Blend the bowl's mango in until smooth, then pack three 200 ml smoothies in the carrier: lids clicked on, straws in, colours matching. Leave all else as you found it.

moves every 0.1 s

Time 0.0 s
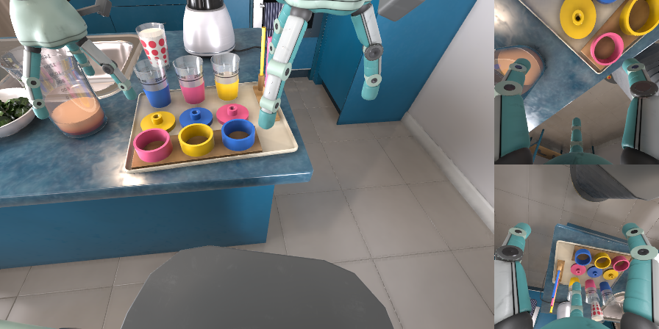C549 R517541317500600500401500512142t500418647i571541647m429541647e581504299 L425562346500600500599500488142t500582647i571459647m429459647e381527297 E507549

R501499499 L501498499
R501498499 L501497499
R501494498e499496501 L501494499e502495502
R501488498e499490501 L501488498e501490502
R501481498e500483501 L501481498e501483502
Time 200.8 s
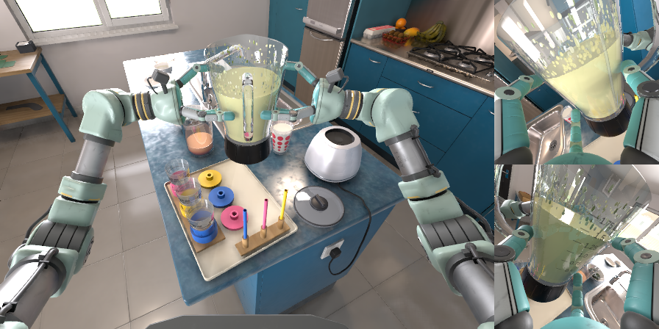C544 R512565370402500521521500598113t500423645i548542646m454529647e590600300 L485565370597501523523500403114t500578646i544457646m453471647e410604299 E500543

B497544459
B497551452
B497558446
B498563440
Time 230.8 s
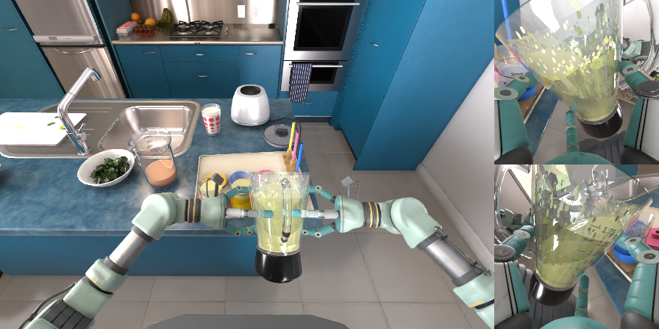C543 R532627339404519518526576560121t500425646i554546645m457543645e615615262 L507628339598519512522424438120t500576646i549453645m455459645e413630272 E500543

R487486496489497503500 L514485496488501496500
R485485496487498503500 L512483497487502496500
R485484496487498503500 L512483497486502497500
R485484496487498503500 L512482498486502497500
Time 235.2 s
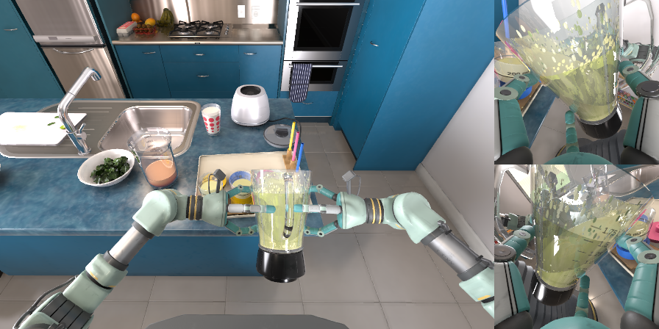C543 R533626339404521516527580553122t500425646i555546645m458544645e617612264 L508626339598519510522419445120t500576646i550454645m456459645e412628274 E500543

hold
hold
hold
hold
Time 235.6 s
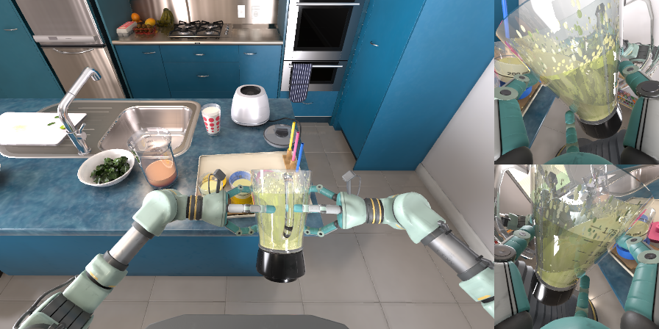C543 R533626339404521516527580553122t500425646i555546645m458544645e617612264 L508626339598519510522419445120t500576646i550454645m456459645e412628274 E500543

hold
hold
hold
hold
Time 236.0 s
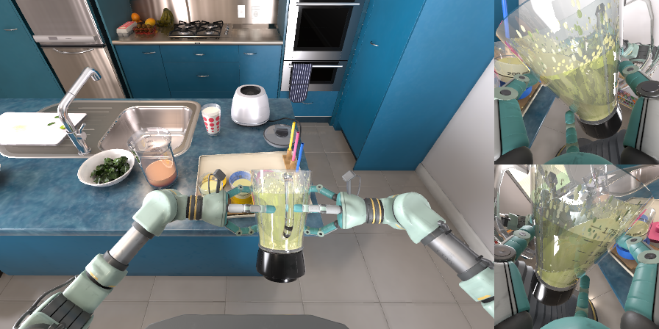C543 R533626339404521516527580553122t500425646i555546645m458544645e617612264 L508626339598519510522419445120t500576646i550454645m456459645e412628274 E500543

hold
hold
hold
hold
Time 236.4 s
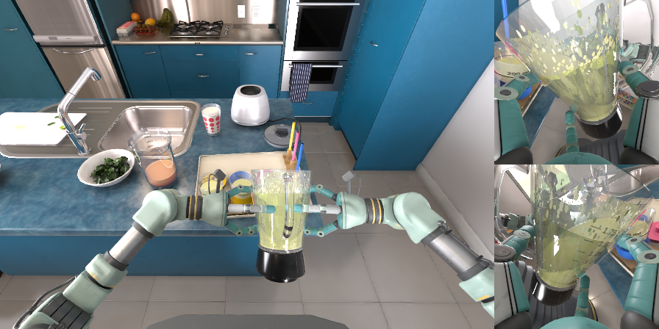C543 R533626339404521516527580553122t500425646i555546645m458544645e617612264 L508626339598519510522419445120t500576646i550454645m456459645e412628274 E500543

hold
hold
R486491496495498503500 L512489497494501496500
R486488496491498503500 L512486497490501496500
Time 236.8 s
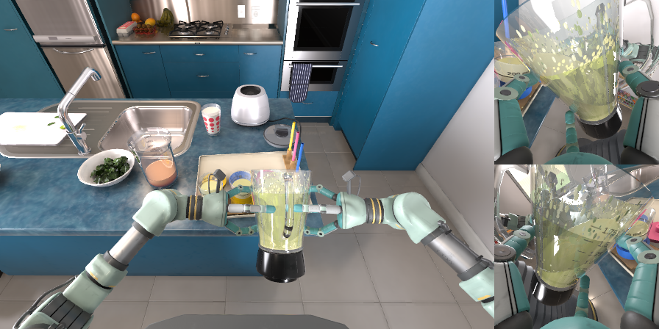C543 R533625339404521516527581553122t500425646i555546645m458544645e617612264 L508626339598519510522419445120t500576646i550454645m456459645e412628274 E500543

R486485497488498503500 L512484497487501496500
R485484497486498503500 L512482498485501497500e508494515
R485484498486498503500 L512482498485501497500
R485484498486498503500 L512482499485501497500
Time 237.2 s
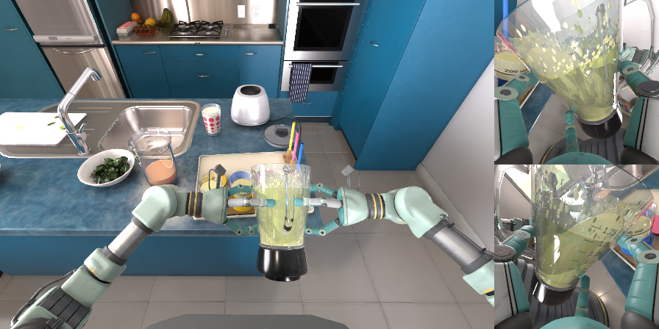C543 R533623339404523514527586543122t500425646i555546645m458544645e619609267 L508624339598520508522413456120t500576646i550454645m456459645e411626277 E500543

R485486497489498504500
hold
R485494495499498504500 L512492496499501496500
R485498494505498503500 L512496495504501496500
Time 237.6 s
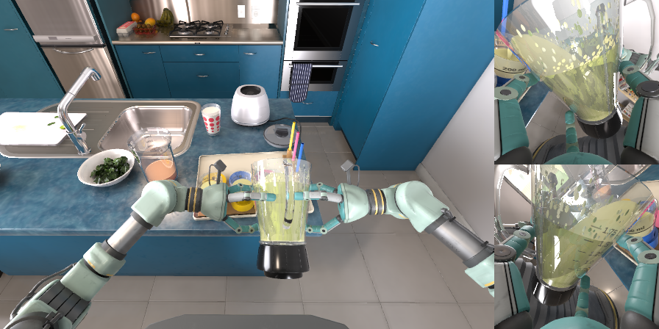C543 R533621340404524512527590536122t500425646i555546644m458544645e620607268 L508622340598521506522410462120t500576646i550454645m456459645e411625279 E500543

R485502493510498503500 L512499495508501496500
R485504493512498503500 L512501494511501496500
R485504494512498504500 L511501495511501497500
R485503494510498503500 L511500495510501497500
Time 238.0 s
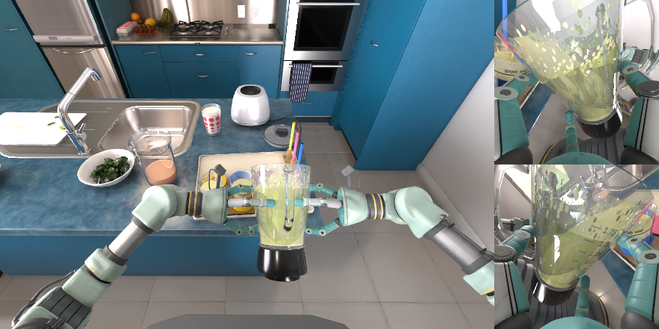C543 R533624339404523515527585546122t500425646i555546644m458544645e619610266 L508625339598520508522415452120t500576646i550454645m456459645e412627276 E500543

R485500495507498503500 L512497496507501497500
R486498496505498503500 L512496496
R486496496e487511505 L512494497501501496500
hold
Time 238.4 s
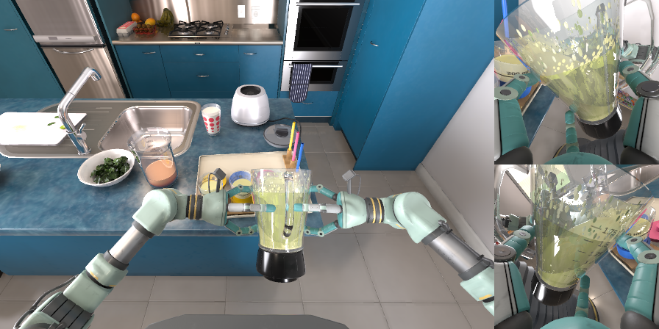C543 R533625339404521516527581552122t500425646i555546645m458544645e617612264 L508626339598520510522419446120t500576646i550454645m456459645e412628275 E500543

hold
hold
hold
hold
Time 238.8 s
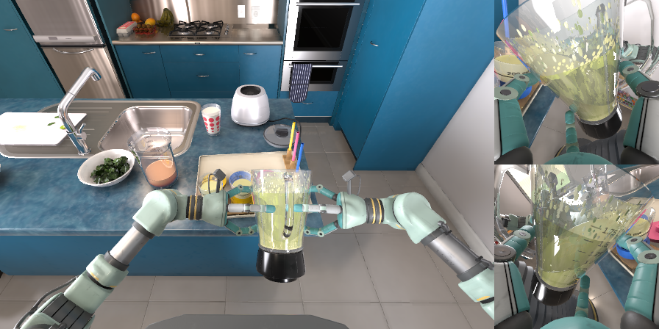C543 R533625339404521516527581553122t500425646i555546644m458544645e617613264 L508626339598519510522419446120t500576646i550454645m456459645e413629274 E500543

hold
hold
hold
hold
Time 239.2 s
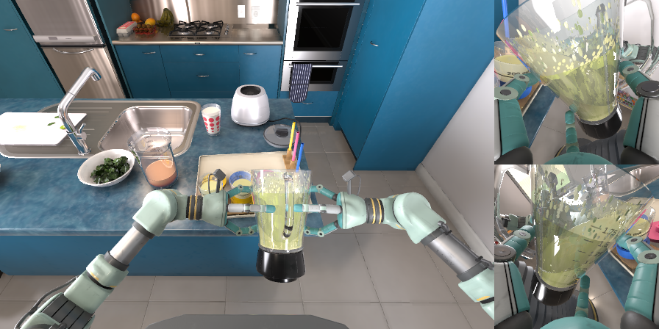C543 R533625339404521516527581553122t500425646i555546644m458544645e617613264 L508626339598519510522419446120t500576646i550454645m456459645e413629274 E500543

hold
hold
hold
hold
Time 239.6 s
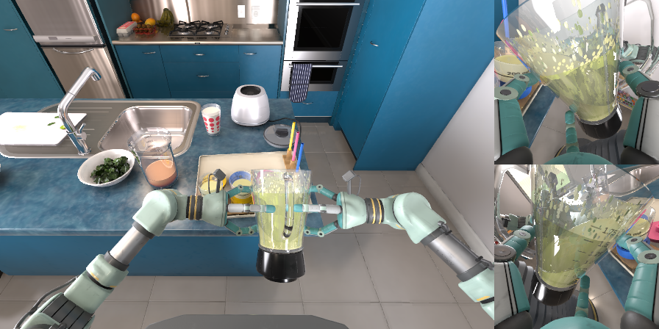C543 R533625339404521516527581553122t500425646i555546644m458544645e617613264 L508626339598519510522419446120t500576646i550454645m456459645e413629274 E500543

hold
hold
hold
hold
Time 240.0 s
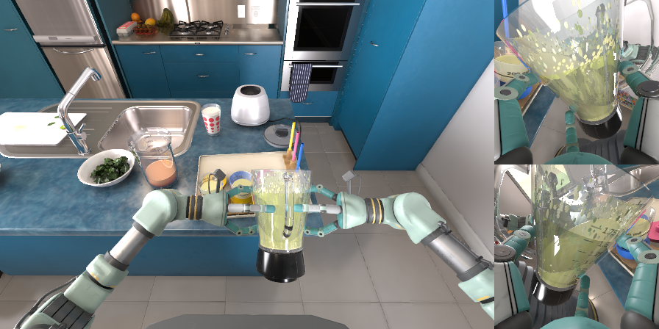C543 R533625339404521516527581553122t500425646i555546644m458544645e617613264 L508626339598519510522419446120t500576646i550454645m456459645e413629274 E500543

hold
hold
hold
hold
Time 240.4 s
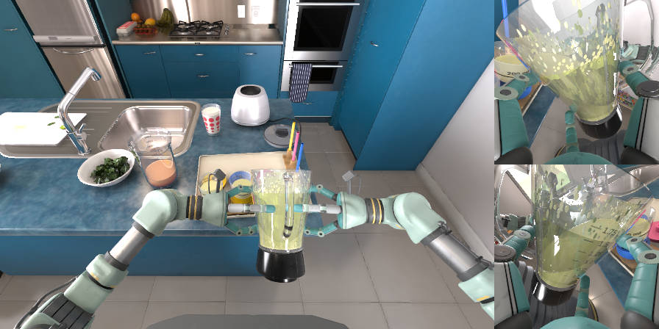C543 R533625339404521516527581553122t500425646i555546644m458544645e617613264 L508626339598519510522419446120t500576646i550454645m456459645e413629274 E500543

R485491496501497503500 L512489496500502497500
R485487496503497503500 L512485496502502497500
R485480496507497503500 L512477496507502497500
R486473496511498503500 L512470497510501496500
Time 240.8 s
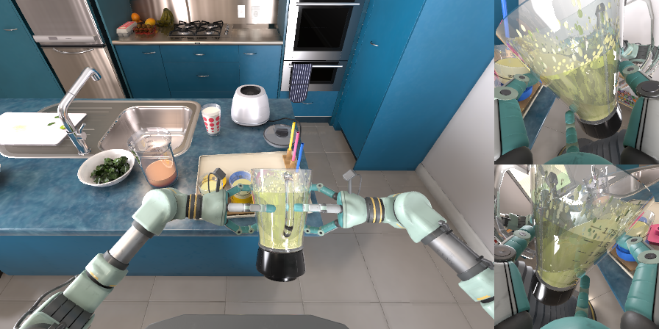C543 R533624339404521517526579555122t500425646i555546644m458544645e617613264 L508625339598519510522421443120t500576646i550454645m456459645e412628275 E500543

R486466496514498503500 L512463497514502496500
R486462497516498503500 L512458498515502497500
R485458498518497503500 L512455499517502497500e511495515
R485457500518497503500 L512453500517502497500e513495516
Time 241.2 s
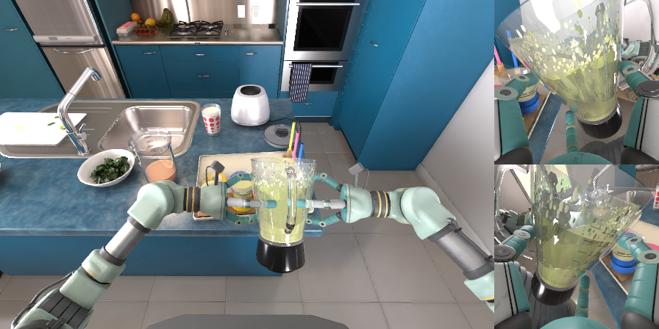C543 R533615339404518520526569567122t500425646i555546644m457544645e618612263 L508616340598518513522431431120t500576646i550454645m456459645e412627276 E500543

R485456501518497502500 L512452501517502497500
R485455502518497502500 L512451502517502497500
R485454503518497502500 L511451503517502497500
R483454505518497502500 L510451505517503497500
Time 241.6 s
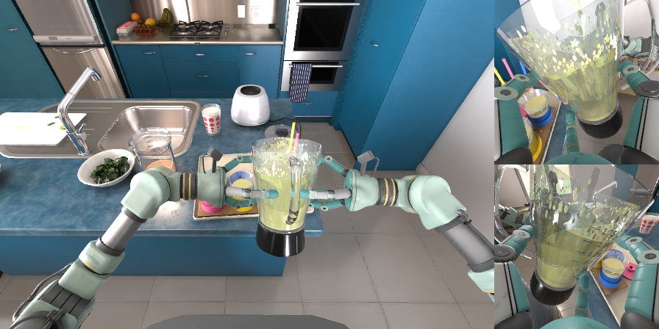C543 R533603341404514523526555579122t500424646i554546644m457543645e618611265 L507604342597515516522446419120t500577646i549454645m455460645e412625280 E500543

R479453509517497502500 L506450509517503497500
R474452515517497502500 L501449514516503497500
R468451521516497502500 L495448520515502497500e509479530
R463450526515496502500 L490447525514503497500e509476531
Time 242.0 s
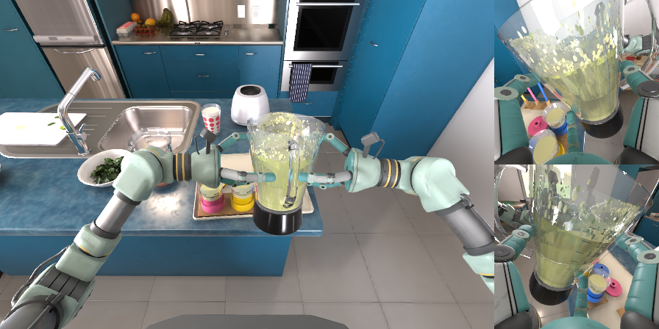C543 R530591346404509525526540588123t500423645i553546645m455541645e616609272 L505591347597512519522461411120t500577646i548454645m454461645e411619286 E500543

R460450529514496502500 L486447528514503497500
R459449530514497502500 L484446530514503497500
R459448531514497502500 L483446530514503497500
R460448531514497501500 L483445530513503497500
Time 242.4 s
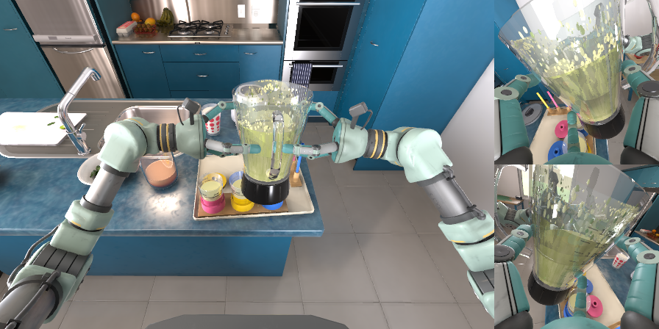C544 R522577356403505525525526593122t500422645i552545645m454539645e608606285 L497578357598509520522475406121t500578646i548455645m452462646e411611293 E500543

R461449530514497501500 L483446530513503498500
R463451529513497501500e456480548 L484448528512503498500
R468459523511497501500 L489456522510503498500
R474468515508497501500 L494465515508502498500
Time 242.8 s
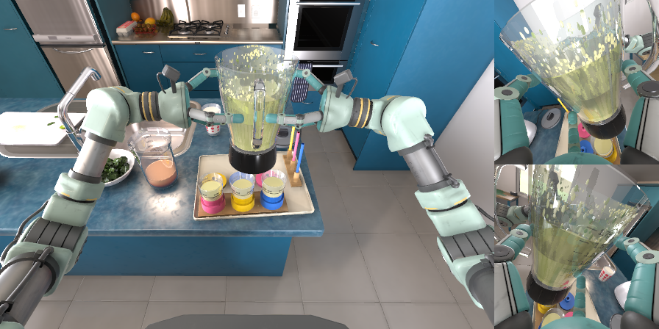C544 R515564366403502525525514596122t500421645i551544645m453538645e598600297 L489564367598507521521487403120t500579646i547455646m451463646e410601301 E500543

R480478507 L501476506
L506483500
hold
hold
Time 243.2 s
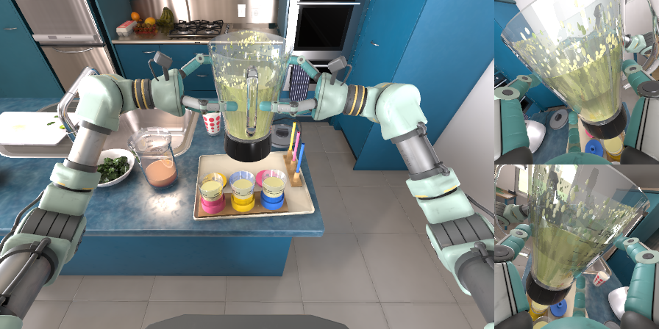C544 R512560369403501525525510596122t500420645i551544645m452537646e596598300 L487560370597506522522491403120t500579645i546456646m451464646e410598302 E500543

L510492495
hold
hold
B501495503
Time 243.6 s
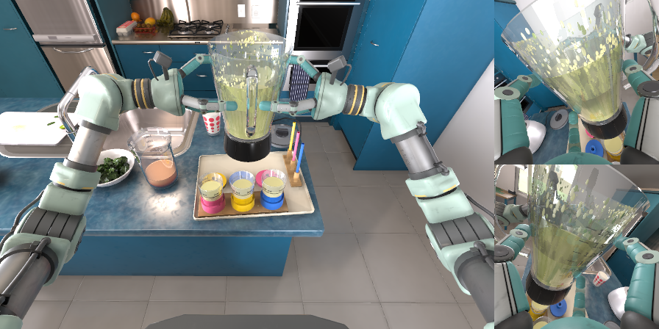C544 R512560369403501525525510596122t500420645i550544645m452537646e595598301 L487560370597506522522492403120t500580645i546456646m451464646e410598302 E500543

B504487509
B508477517
B511468524
B514459531
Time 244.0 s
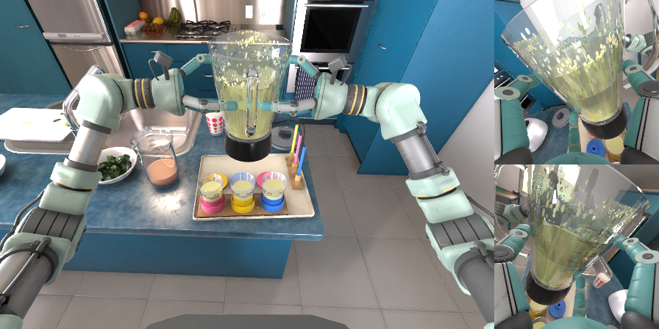C543 R513560370403501525525510596122t500420645i550544645m452537646e597598301 L488560370598505522522492403120t500580645i546456646m450464646e412598304 E500543

B516451536
B519444541
B521439545
B523435548
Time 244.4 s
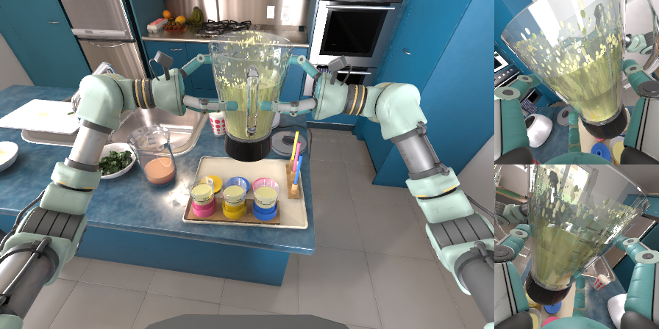C543 R513560370403501525525510596122t500420645i550544645m452537646e596598301 L487560370597506522522492403120t500580645i546456646m450464646e410598303 E500543

B524433550
B524432550
B524433550
B523434549
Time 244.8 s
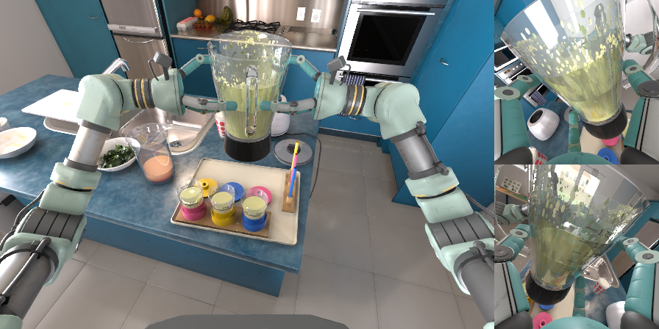C544 R512560370403501525525510596122t500420645i550544645m452537646e595598301 L487560370597506522522492403120t500580645i546456646m450464646e410598303 E500543

B522438547
B520442543
B518448538
B515455533
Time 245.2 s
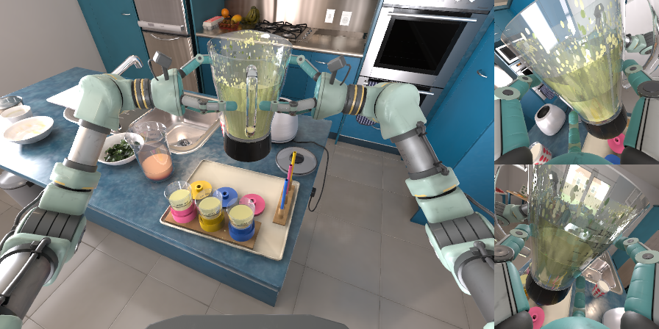C544 R512560369403501525525510596122t500420645i550544645m452537646e594597301 L487560370597506522522492403120t500580645i546456646m450464646e409598302 E500543

B512464527
B509473521
B506482514
B503491507
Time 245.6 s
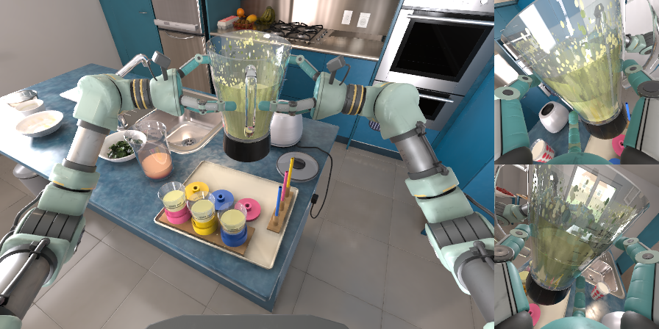C544 R512560369403501525525510596122t500420645i550544645m452537646e594597301 L486560369597506522522492403120t500580645i546456646m450464646e408598302 E500543

B501494505
B501489510
B502479520
B503470530
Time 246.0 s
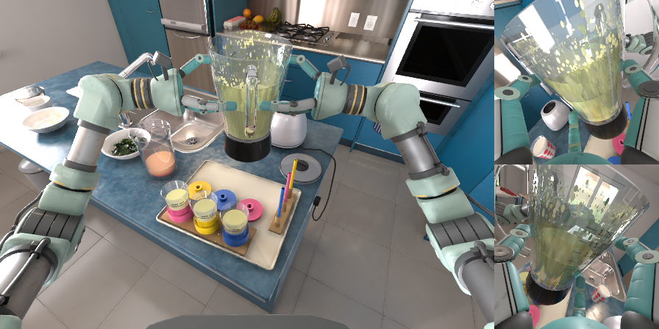C543 R513560369403501525525510596122t500420645i550544645m452537646e598598302 L487560370597505522522492403120t500580645i546456646m450464646e412598302 E500543

B505461538
B506453545
B507446551
B508441557
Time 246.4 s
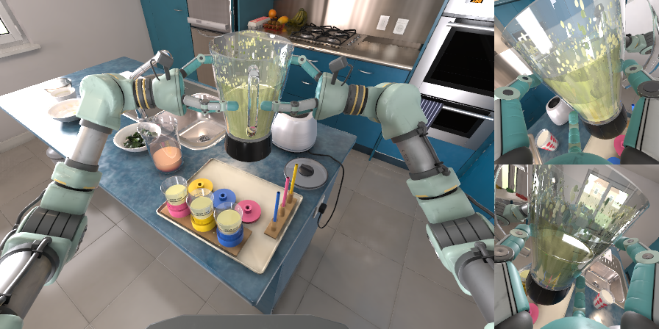C544 R513560370403501525525510596122t500420645i550544645m452537646e596598301 L488560370597506522522492403120t500580645i546456646m450464646e411598303 E500543

B509436562
B510434565
B511432566
B511432566
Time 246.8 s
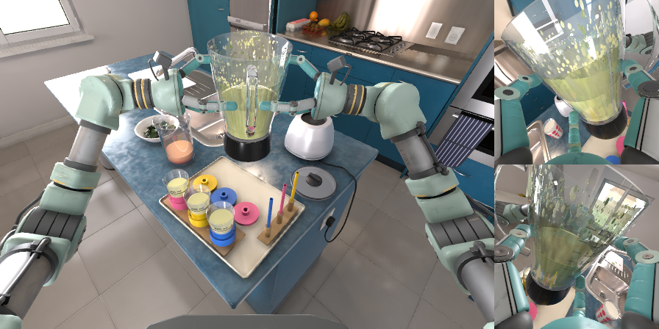C543 R512560370403501525525510596122t500420645i550544645m452537646e595598301 L487560370597506522522492403120t500580645i546456646m450464646e410598303 E500543

B510433566
B509435563
B509439559
B508444555
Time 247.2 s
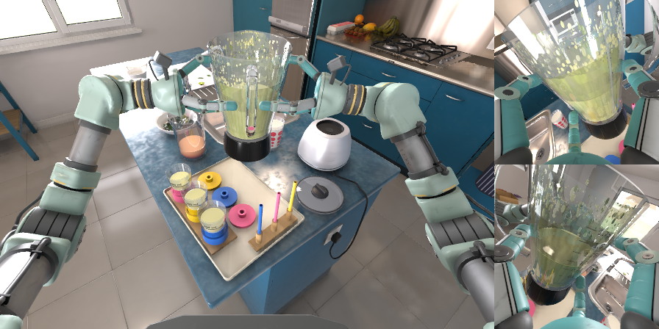C544 R512560370403501525525510596122t500420645i550544645m452537646e594598301 L487560370597506522522492403120t500580645i546456646m450464646e409598303 E500543

B507451549
B505457542
B504465533
B503474525
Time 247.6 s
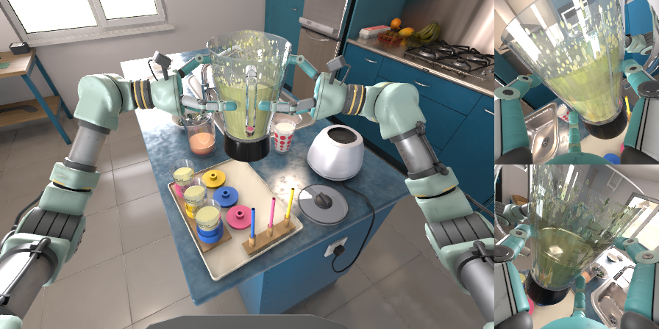C544 R512560369403501525525510596122t500420645i550544645m452537646e594597301 L486560370597506522522492403120t500580645i546456646m450464646e409598302 E500543

B502484516
B501493507
B500496502
B501492502
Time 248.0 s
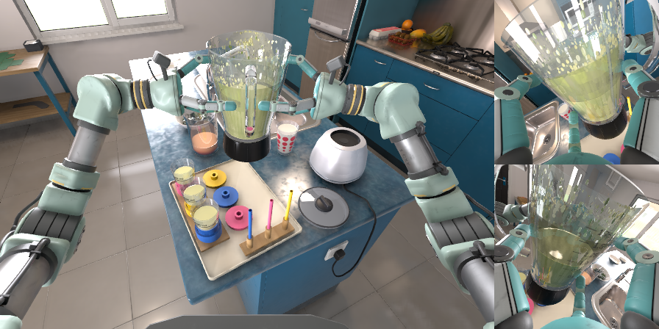C544 R512560369403501525525510596122t500420645i550544645m452537646e594597301 L486560370597506522522492403120t500580645i546456646m450464646e409598302 E500543

B502485505
B503478507
B503472509
B503465511
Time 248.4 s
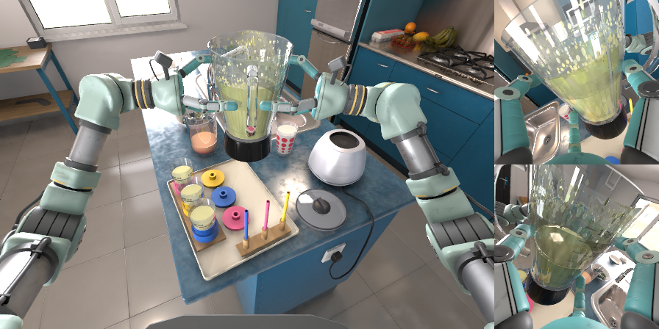C544 R513560370403501525525510596122t500420645i550544645m452537646e597598301 L488560370598505521522491403120t500580645i546456646m450464646e412598303 E500543

B504460513
B505454515
B506450516
B507445518
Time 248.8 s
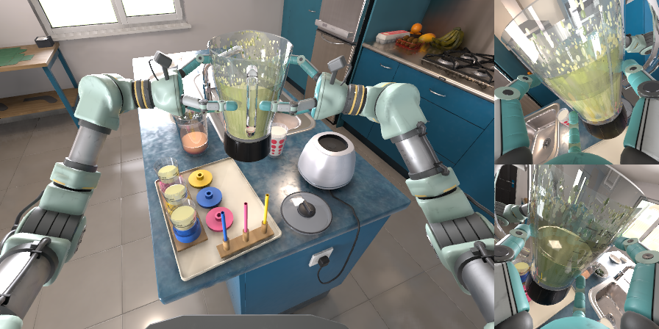C543 R513560369403501525525510596122t500420645i550544645m452537646e598598302 L487560370597506522522492403120t500580645i546456646m450464646e413598303 E500543

B507442519
B508438520
B508434520
B508431522
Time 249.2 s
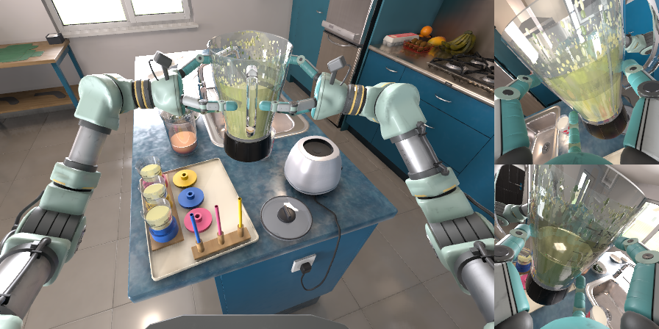C544 R512560370403501525525510596122t500420645i550544645m452537646e599598302 L487560370597506522522491403120t500580645i546456646m450464646e413598302 E500543

B508429523
B509428523
B509427523
B509427523
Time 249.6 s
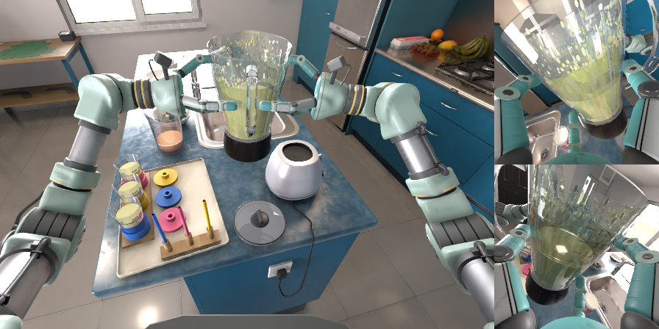C543 R512560370403501525525510596122t500420645i550544645m452537646e595598301 L487560370597506522522492403120t500580645i546456646m450464646e410598303 E500543

B509428524
B509428523
B509430523
B509432522
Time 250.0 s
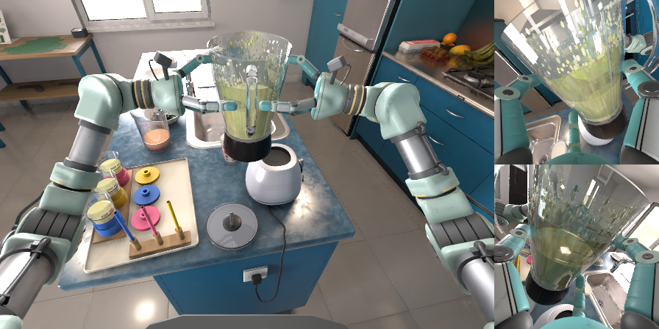C544 R512560370403501525525510596122t500420645i550544645m452537646e595598301 L487560370597506522522492403120t500580645i546456646m450464646e410598303 E500543

B508435521
B507437520
B507441519
B507445518
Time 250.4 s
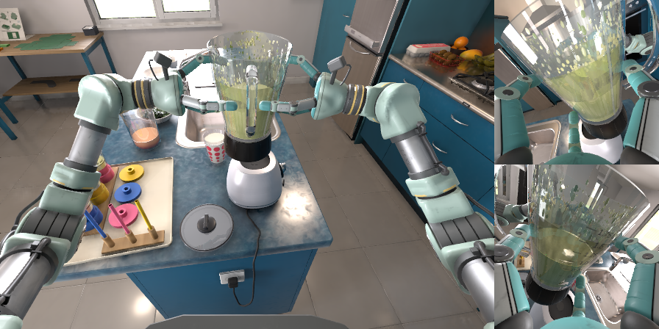C544 R512560369403501525525510596122t500420645i550544645m452537646e595598301 L487560370597506522522492403120t500580645i546456646m450464646e409598303 E500543

B506450516
B505455514
B504461512
B504466511
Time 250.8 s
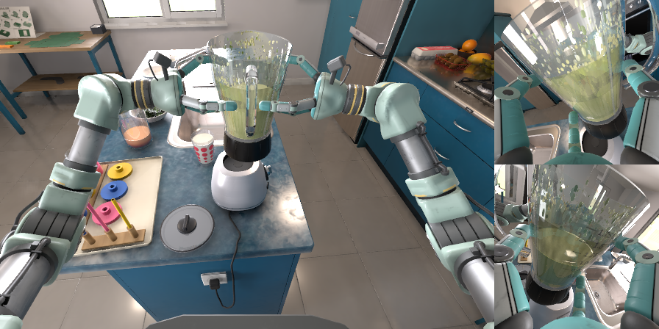C544 R512560369403501525525510596122t500420645i550544645m452537646e596598301 L487560370597506522522492403120t500580645i546456646m450464646e410598302 E500543

B503472509
B502478507
B501485505
B501492503
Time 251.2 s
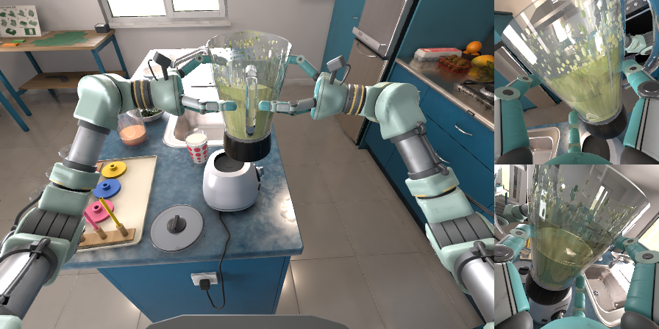C544 R512560369403501525525510596122t500420645i550544645m452537646e594597300 L486560370597506522522492403120t500580645i546456646m450464646e409598302 E500543

hold
hold
hold
hold
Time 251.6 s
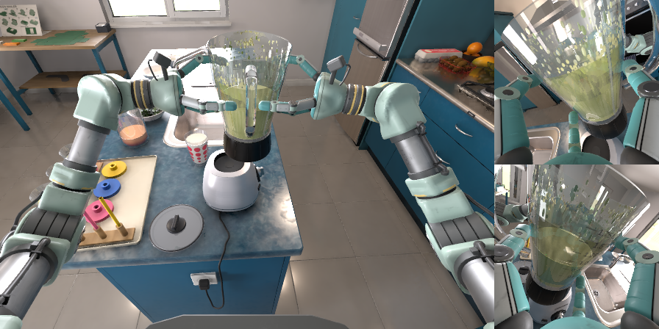C544 R512560369403501525525510596122t500420645i550544645m452537646e595598301 L487560370597506522522492403120t500580645i546456646m450464646e410598302 E500543

hold
hold
R495497497500499501500 L508496497500502499500
R487496497500498501500 L512494497500503498500
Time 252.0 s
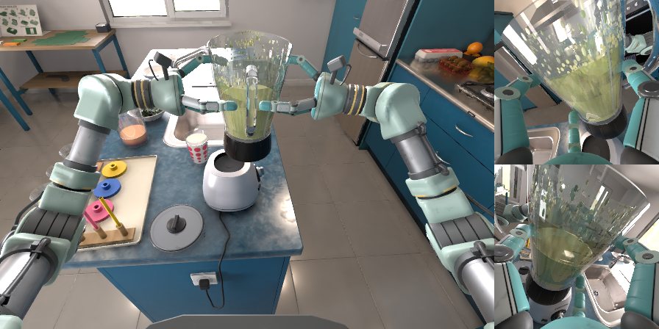C544 R512560369403501525525510596122t500420645i550544645m452537646e595598301 L487560370597506522522492403120t500580645i546456646m450464646e410598302 E500543

R483497499 L510496499
R479498502 L507497502
R474504507 L501502508499503498500
R469510514499497500500 L495509514
